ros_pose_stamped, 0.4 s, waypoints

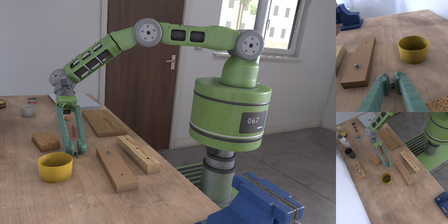R 85 -700 905, 85 -3 -53, -3 -100 0, 12. Camera 926 -879 1296, -82 51 -28, 50 86 10
pose: {position: {x: 0.0852, y: -0.7000, z: 0.9050}, orientation: {x: 0.873, y: -0.012, z: 0.487, w: 0.008}}
gripper: {position: 0.0118}

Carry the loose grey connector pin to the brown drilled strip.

pose: {position: {x: 0.0859, y: -0.7000, z: 0.9020}, orientation: {x: 0.873, y: -0.012, z: 0.487, w: 0.007}}
gripper: {position: 0.0049}
